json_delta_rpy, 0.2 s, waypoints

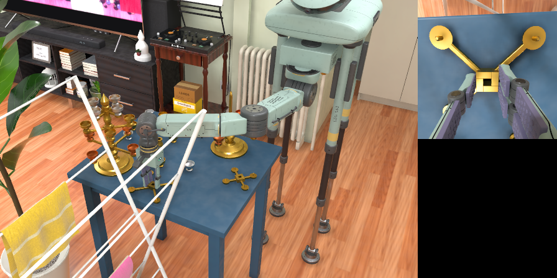R 780 -355 28, 0 0 -100, -4 -100 0, 30. Base. Camera 1770 405 1044, -73 -39 -56, -47 88 0

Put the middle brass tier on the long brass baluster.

{"arm": {"position": {"x": -13.5, "y": 4.2, "z": 40.0}, "rotation": {"roll": 0.1, "pitch": 0.1, "yaw": -0.1}, "grip": 0.00}, "base": {"forward": 0.5, "left": 0.3, "turn_left": 0.0}}
